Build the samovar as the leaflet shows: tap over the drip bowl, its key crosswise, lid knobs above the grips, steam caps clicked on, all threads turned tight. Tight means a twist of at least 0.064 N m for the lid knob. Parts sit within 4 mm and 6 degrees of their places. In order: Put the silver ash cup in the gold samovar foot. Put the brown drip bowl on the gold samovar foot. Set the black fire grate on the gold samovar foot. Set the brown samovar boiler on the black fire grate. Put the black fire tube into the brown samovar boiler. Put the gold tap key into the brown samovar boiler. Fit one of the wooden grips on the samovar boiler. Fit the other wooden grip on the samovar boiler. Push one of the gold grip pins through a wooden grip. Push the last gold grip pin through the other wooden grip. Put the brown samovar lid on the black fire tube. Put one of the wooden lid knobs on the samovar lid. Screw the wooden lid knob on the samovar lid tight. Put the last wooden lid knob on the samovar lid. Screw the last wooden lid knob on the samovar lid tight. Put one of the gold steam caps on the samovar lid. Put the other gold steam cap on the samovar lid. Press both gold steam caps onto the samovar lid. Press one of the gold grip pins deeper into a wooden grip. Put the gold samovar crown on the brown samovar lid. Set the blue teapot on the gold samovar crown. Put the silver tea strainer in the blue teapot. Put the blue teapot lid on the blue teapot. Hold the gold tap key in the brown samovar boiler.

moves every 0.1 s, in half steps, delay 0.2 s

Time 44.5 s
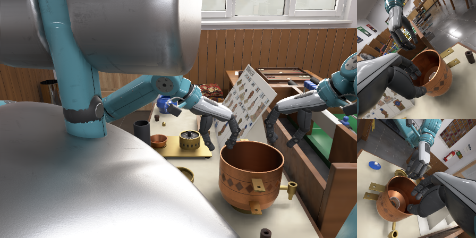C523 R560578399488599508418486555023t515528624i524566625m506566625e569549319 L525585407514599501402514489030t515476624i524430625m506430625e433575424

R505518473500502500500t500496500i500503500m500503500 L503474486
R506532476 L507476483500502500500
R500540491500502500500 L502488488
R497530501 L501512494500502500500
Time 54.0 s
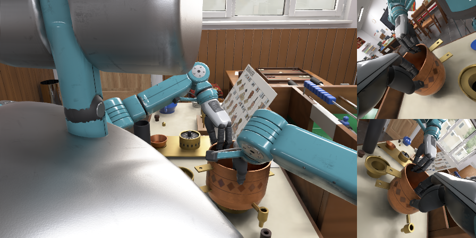C523 R533597387502599514514486598000t515541623i523555625m506554625e579561303 L526597423508599489448514584000t516461624i524448625m507448625e452573421

hold
Lt502476489m498513493
hold
R501502498t501517493i498492497m499491495 L500502500499500502500t501482493i498508497m498510495
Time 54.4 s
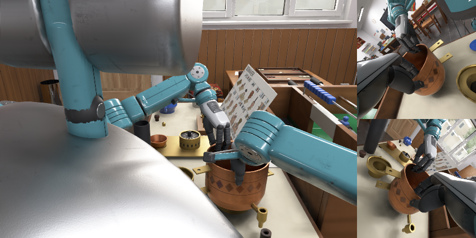C523 R532597387502599514514486598000t515541623i523555625m506554625e579561303 L525597423508599489448514584000t516461624i524448625m507449625e452573421

Rt500506498i500497499m500497499 Lt500494498i499503499m498504498
R500500500t500499500i500501500m500501500 Lt500501500i500499500m498500500
Rt500499500i500501500m500501500 Lt500501500i500499500m500499500
Rt500499500i500502500m500502500 Lt500501500i500498500m500498500
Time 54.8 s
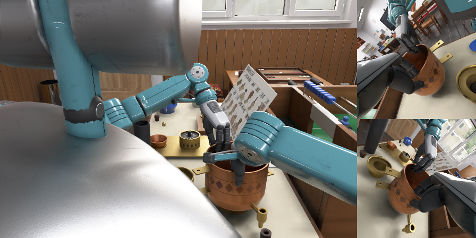C523 R532597386502599514514486598002t515539624i524556625m507555625e579561303 L525597423508599488448514584001t517463624i524447625m507447625e452573421

Rt500499500i500503500m500502500 Lt500502500i500498500m500498500
Rt500495500i500506500m500506500 Lt499506500i500493500m500493500
Rt500489500i500509500m500509500 Lt499511500i500488500m499488500
Lt499508500i500490500
Rt500494500 Lt499504500
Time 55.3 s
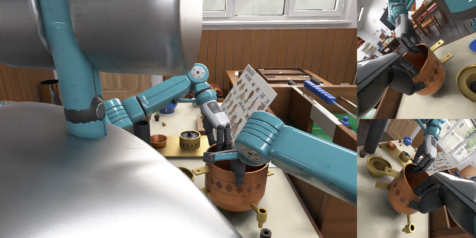C523 R532597387501599514514486598010t515535624i523560625m506560625e579561303 L525597423507599488448514584010t516467624i524442625m507442625e452573421

hold
Rm500501500
hold
hold
hold
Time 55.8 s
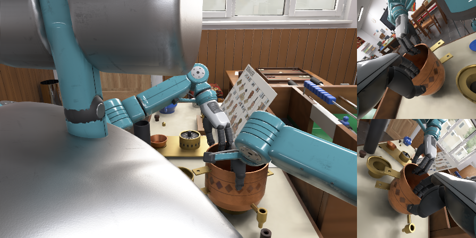C523 R532597387501599514514486598024t515527624i524566625m507566625e579561303 L525597423507599488448514584024t515473624i524434625m507434625e452573421

hold
R500496500 L500496500
R501476498 L500478500
R501454498500498500500 L500456500500498500500
R500444500500490500500 L498440499500490500500e493472510
R502448501500480500500 L495438497500482500500e480476512
R507458504500472500500 L484444487500474500500
